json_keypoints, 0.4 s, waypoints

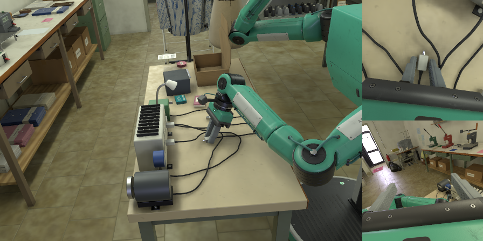R 440 -79 467, 58 81 -7, 81 -59 -6, 110. L 643 37 15, 39 7 -92, 16 -99 0, 25. Camera 794 975 683, -5 -85 -53, -99 11 -8
{"right": {"points": [369.9, -175.7, 475.4, 387.5, -40.5, 470.8, 492.4, -116.9, 463.0]}, "left": {"points": [596.1, 29.7, 125.1, 646.8, 15.1, 15.0, 639.4, 59.9, 15.0]}}

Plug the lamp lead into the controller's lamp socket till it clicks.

{"right": {"points": [369.6, -176.1, 475.1, 387.2, -40.8, 470.4, 492.1, -117.3, 462.8]}, "left": {"points": [596.1, 29.9, 131.1, 644.7, 27.4, 21.0, 641.5, 47.5, 21.0]}}
